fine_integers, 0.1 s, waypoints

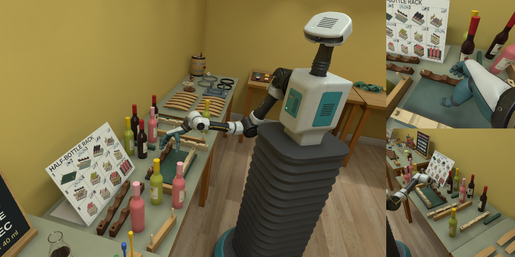R 543 -297 124, 29 47 -83, 83 -56 -2, 77, tips 15 1 124, 21 92 126, 4 93 126, -12 93 122, -28 94 107. Base. Camera 762 843 902, -26 -84 -48, -96 25 7
54313,-29652,12384,-24387,-12904,-7195,7688,1462,66,12412,2104,9222,12565,385,9287,12555,-1246,9308,12157,-2750,9400,10738,0,0,0

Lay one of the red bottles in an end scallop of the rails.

54300,-29625,12392,-24388,-12916,-7225,7653,1469,77,12415,2100,9243,12562,392,9223,12548,-1243,9329,12156,-2745,9419,10730,5971,997,-1248
